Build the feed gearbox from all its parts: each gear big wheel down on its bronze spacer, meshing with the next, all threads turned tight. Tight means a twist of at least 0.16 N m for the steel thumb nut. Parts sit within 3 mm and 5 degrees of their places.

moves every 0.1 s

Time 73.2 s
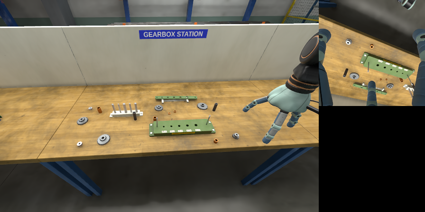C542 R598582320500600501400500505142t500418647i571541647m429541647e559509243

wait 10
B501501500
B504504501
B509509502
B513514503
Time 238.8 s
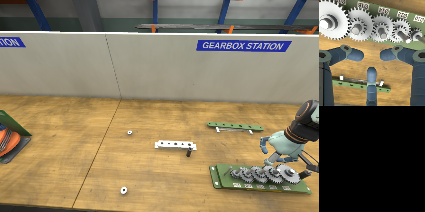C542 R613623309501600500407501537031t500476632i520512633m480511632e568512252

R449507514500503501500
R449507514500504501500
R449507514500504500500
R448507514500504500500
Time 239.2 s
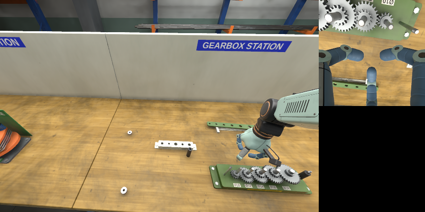C542 R590626314501600500410501543031t500476632i520512633m480511632e562511251

R448507515501504501500
R449507514501504501500
R450507514500504501500
R450507515500504501500
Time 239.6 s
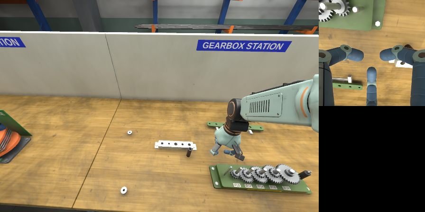C542 R568629320501600500412501548031t500476632i520512633m480511632e558512254

R449508515500504501500
R451509514500503501500
R456510513500503501500
R465511510500503501500
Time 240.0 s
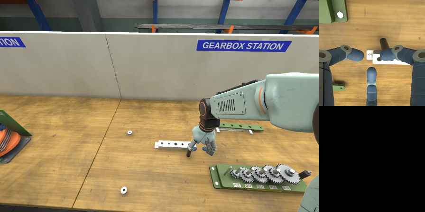C542 R546633326501600500415501553031t500476632i520512633m480511632e553515260

R479510506
R490507503
hold
hold
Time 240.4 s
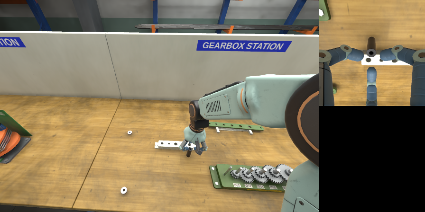C542 R540636328500600500416500554031t500476632i520512633m480511632e551516264

hold
hold
R500505500
R500511500
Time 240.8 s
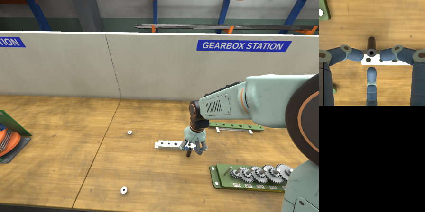C542 R540637328500600500416500554031t500476632i520512633m480511632e551517264

R501515501
R501516501
R500515500
R500512499
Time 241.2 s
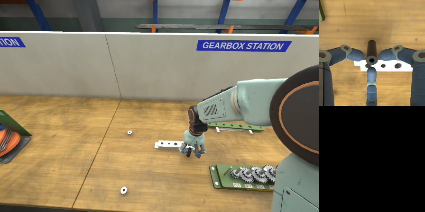C542 R541643328500600500416500554031t500476632i520512633m480511632e551519268

R500507499
hold
hold
Rt500505501i495497500m504498501
hold
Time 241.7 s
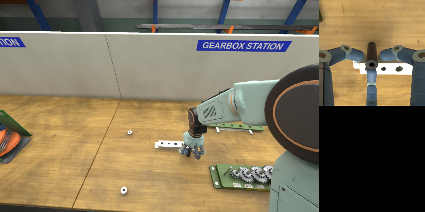C542 R541645328500600500416500554029t500477632i520511633m480511632e551520269

Rm504498500
Rt500504500i496498500m505498500
Rt500504500m504498500
Rt500501498i496498498m503498498
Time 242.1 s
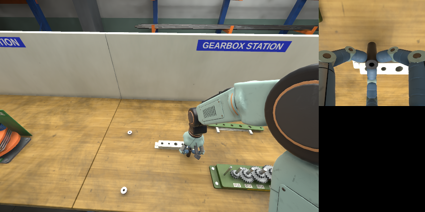C542 R541645328500600500416500554018t500483633i515508633m485509633e551519269

Rt500504496i492496494m507496494
Rt500507494i488493491m511493491
R500498500t500506496i490495493m510495493
R500493500t500504498i493496496m507497496
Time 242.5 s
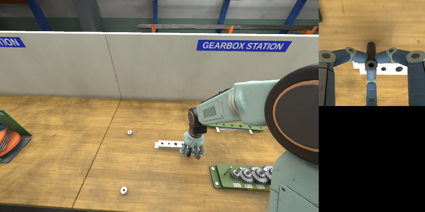C542 R541645328500600500416500554015t500483631i513507632m486507631e551519269

R502487498
R509477493
R518469486500501500500t500505497i492496495m508496495
R525466481t500506496i491495493m509495494
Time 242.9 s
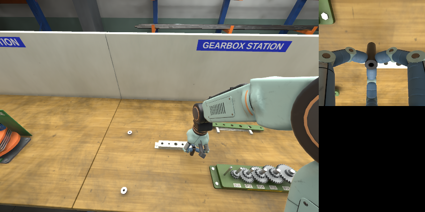C542 R545636325500600500416500554016t500483632i513507632m486508631e553515261

R530466477500501500500i490494493m510495494
R533467475500502500500t500507496i489494492m511495493
R534469474
R534470473499501499500
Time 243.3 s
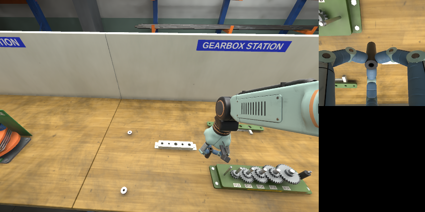C542 R558622314499600501417499556015t500483631i513507632m486508631e556509243

R535470473499501499500
R533474474499501500500
R529478477
R522487484499501499500
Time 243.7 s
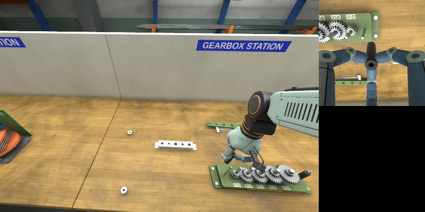C542 R572611304499600501418499557015t500484631i513507632m486508631e554507229

R514496491
R506500496
hold
hold
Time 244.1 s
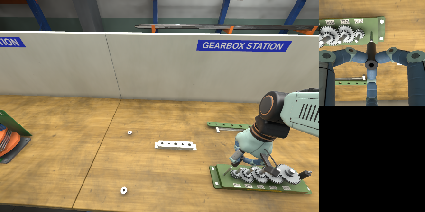C542 R576610301500600500418500558015t500484631i513507632m486508631e553506227

hold
R500506501
R500512501
R500515501
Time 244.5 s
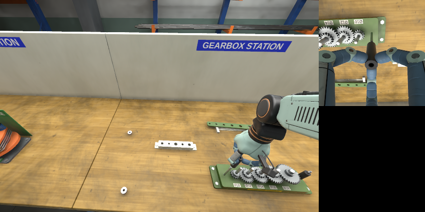C542 R576613301500600500418500558015t500484631i513507632m486508631e554507229

R500516501
R500517500
R500519500
R500526500
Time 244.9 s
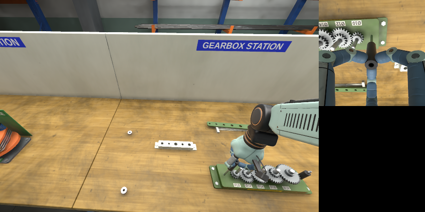C542 R576622301500600500418500558015t500484631i513507632m486508631e555507234

R500532500
R500532500
R500529500
R500521500
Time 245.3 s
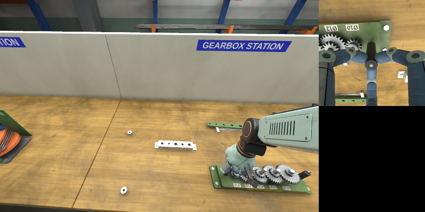C542 R576635301500600499418500558015t500484632i513507632m486508631e558509244

R500514500
hold
R500501500
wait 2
Rt500504499i492495496m508496496
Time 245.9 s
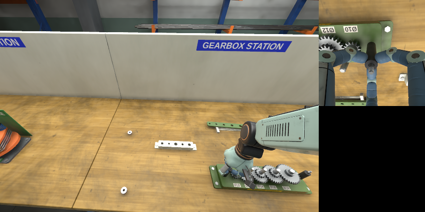C542 R576638301500600500418500558015t500483631i513507632m486508631e559510247

Rt500493508i505503509m495503509
R500501500t500467518i530518519m470518519
Rt500445515i545527517m453528516
Rt500447507i545527507m451528506
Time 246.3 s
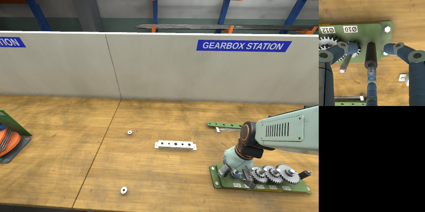C542 R576638301500600500418500558073t500453649i537521650m462522650e559510247

Rt500466498i530518497m468518497
Rt500484497i518511495m484509496
Rt500494498
hold
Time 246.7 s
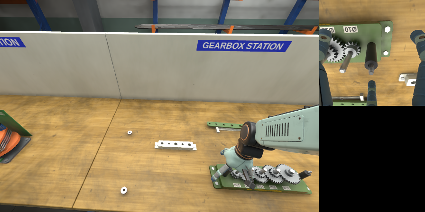C542 R576638301500600500418500558142t500418647i569540647m430540647e559510247

hold
R500493500t500513500i490494500m510494500
R500485500
R501474502500501500500t500511499i490494499m509495499
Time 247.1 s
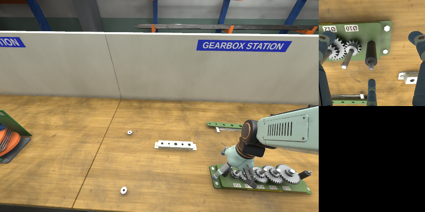C542 R576635301500600500418500558128t500428647i562536647m437536647e558509244

R504465507500503500500t500506499i491494499m508495499
R510467517500507500500t500505500i490494500m509495500
R517476527500511500500t500505500i489494500m510494500
R523491537500515500500t500506500i489494500m510494500
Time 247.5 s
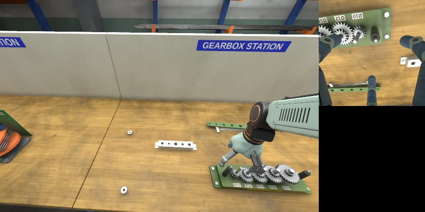C542 R580621308500600500424500566106t500436647i551530646m447530647e558508241

R527503543500517500500t500507500i489494500m510494500
R528511546500518500500t500508500i489494500m510494500
R527514545500518500500t500508500i495497500m510494500
R527514544501518500500t500509500i496497500m504498500
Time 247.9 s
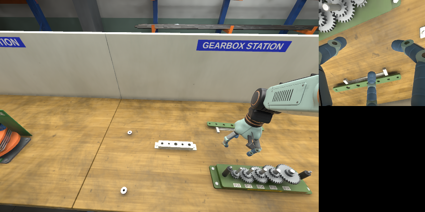C542 R592624327500600499444501583082t500445647i539523646m459523647e565515260

R528515545501518499500t500509500i497498500m505498500
R527515545501518499500t500510500
R527515545501518499500t500501500i496498500m505497500
R527515545501517499500t500506499i489494498m511493498
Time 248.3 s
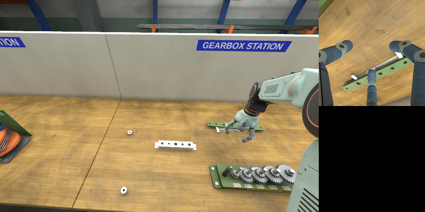C542 R604631347500600499469501595070t500455647i536521647m464521647e573527277

R527515545501518500500t500503500i497498500m503498500
R527515545501518500500t500511499i491495498m508495498
R527516544501518499500t500501500i505503501m494503501
R524516540501516499500
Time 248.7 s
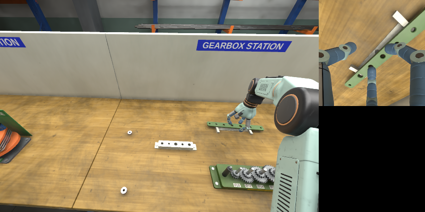C542 R615637366500600499495501600054t500462646i529517645m471517646e582545292

R521516535501514499500
R515514524501509500500m497502500
R508511513501505500500
R503506505
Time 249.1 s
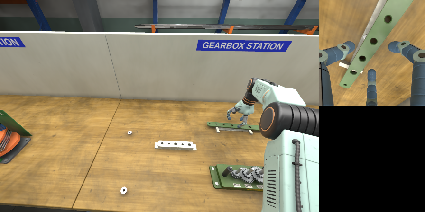C542 R622643377500600499510501599066t500459646i535521647m464520647e587561300

Ri501500500
hold
hold
R500505501
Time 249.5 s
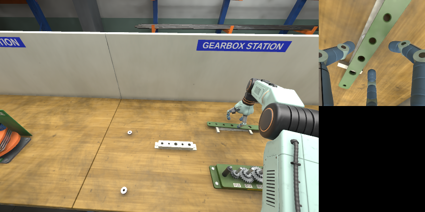C542 R622643377500600500510500599067t500458646i536520647m464521647e587561300

R500511501
R500515501
R500516500
R500515500
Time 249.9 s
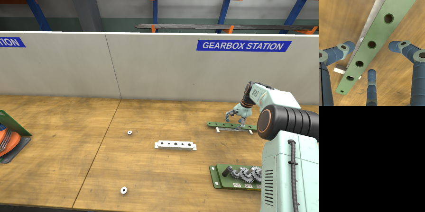C542 R622649377500600500510500599067t500458646i536520647m464521647e588564301

R500512500
R500507500
hold
hold
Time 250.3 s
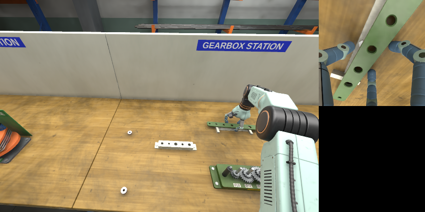C542 R622653378500600500510500599067t500458646i536520647m464521647e588565302

hold
Rt500518501i489494500m512494500
hold
Rt500517500
Rt500518497i493495499m506496499
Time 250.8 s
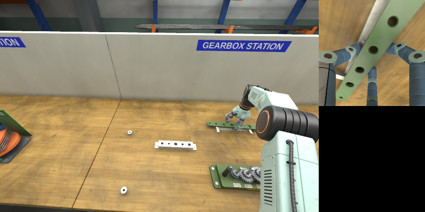C542 R622652378500600500510500599049t500470649i529518647m472518647e588565302

Rt500523494i489492498m509492498
Rt500525492i487488497m512488497
Rt500528488i487484495m512483495
Rt500531484i487479493m512479493
Rt500531483i488477492m511476492
hold
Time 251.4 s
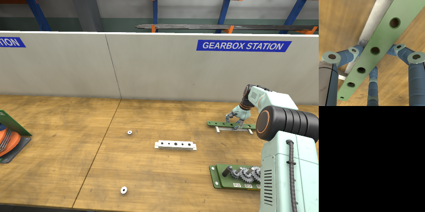C542 R622652378500600500510500599046t500475649i527520648m473520648e588565302

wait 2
R500496500
R500490498
R499482492
R498474482
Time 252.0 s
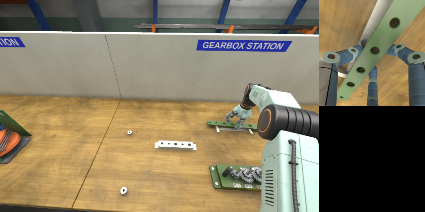C542 R622649376500600500510500599046t500474649i527519648m472519648e587562300

R497469469
R496471459500499500500
R495475452
R495478449499499500500
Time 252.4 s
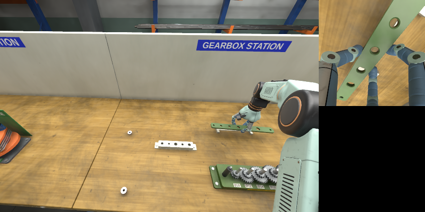C542 R620639360500600501509499600046t500474649i527519648m472519648e584541288

R495479448499499500500
R495479448
R495480449499499500500
R495480449499498500500
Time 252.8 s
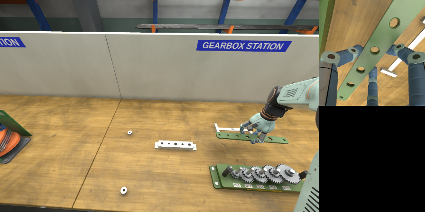C542 R618631338500600501508499600046t500474649i527519648m472519648e578525273

R495480448
R495480448499499501500
R495481450499499501500
R496482452499499500500
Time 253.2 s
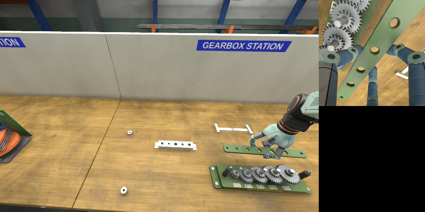C542 R616624315500600501506499600046t500474649i527519648m472519648e571515257

R496486459499499500500
R497490469
R499497481
R500502490
